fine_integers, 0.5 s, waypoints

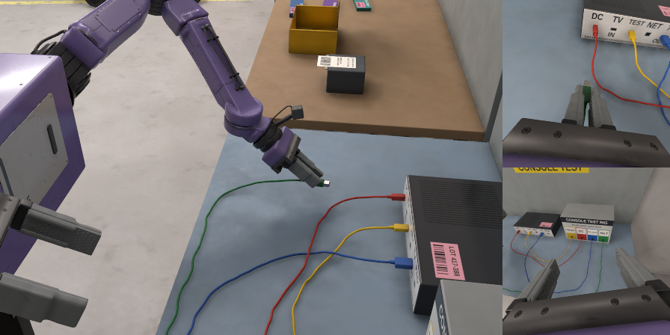R 369 -346 1261, 85 17 -50, 25 -96 12, 94. L 581 305 920, 76 -10 -64, -13 -99 0, 14. Base. Camera 590 -698 1647, -12 81 -57, 99 14 -1
36911,-34595,126120,-26564,-4371,-15603,9400,58064,30503,91982,27840,-1851,13091,1385,0,0,0

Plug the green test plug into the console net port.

36955,-34710,126067,-26558,-4365,-15594,9400,67355,13612,94219,28269,-146,13508,0,0,0,-3
